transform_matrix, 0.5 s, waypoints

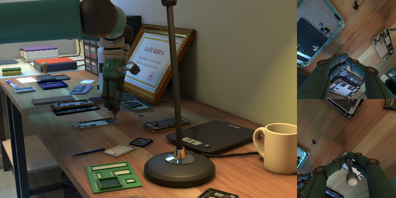R 519 -107 62, 0 0 -100, -73 -68 0, 3, tips 0 -9 145, 12 9 146, -12 13 145. L 563 42 38, -28 -12 -95, -70 -65 29, 0, tips 0 6 145, 12 -4 146, -12 -3 146. Base. Camera 71 -1256 391, 43 87 -25, 90 -45 -2
right matrix: 0.678 -0.735 0.004 0.519 -0.735 -0.678 0.001 -0.107 0.002 -0.004 -1.000 0.062; gripper: 0.003; thumb: 0.000 -0.009 0.145; index: 0.012 0.009 0.146; middle: -0.012 0.013 0.145
left matrix: 0.656 -0.701 -0.279 0.563 -0.748 -0.652 -0.121 0.042 -0.097 0.288 -0.953 0.038; gripper: 0.000; thumb: 0.000 0.006 0.145; index: 0.012 -0.004 0.146; middle: -0.012 -0.003 0.146
base: 0.000 0.000 0.000

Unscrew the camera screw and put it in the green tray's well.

right matrix: 0.677 -0.736 0.003 0.519 -0.736 -0.677 -0.001 -0.108 0.003 -0.002 -1.000 0.064; gripper: 0.000; thumb: 0.000 0.011 0.134; index: 0.012 0.000 0.142; middle: -0.012 -0.008 0.136
left thumb: 0.000 0.004 0.144; index: 0.012 -0.002 0.145; middle: -0.012 -0.002 0.146
